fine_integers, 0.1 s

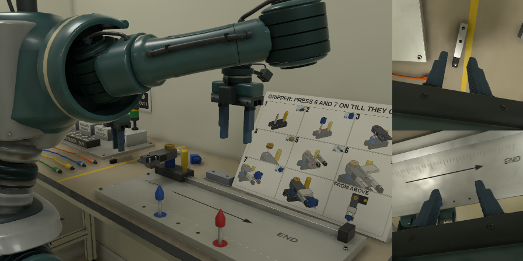R 358 -268 182, -1 0 -100, 3 -100 0, 55. L 405 277 36, 1 1 -100, -15 -99 -1, 32. Base. Camera -284 -775 388, 69 68 -23, 70 -71 0
35783,-26835,18157,-31407,-398,138,5456,40502,27729,3596,-31202,2423,-129,3206,0,0,0

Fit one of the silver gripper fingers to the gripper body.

35766,-26831,18175,-31406,-397,138,5456,40413,27734,2396,-31319,2157,-11,3206,-20,-2,0
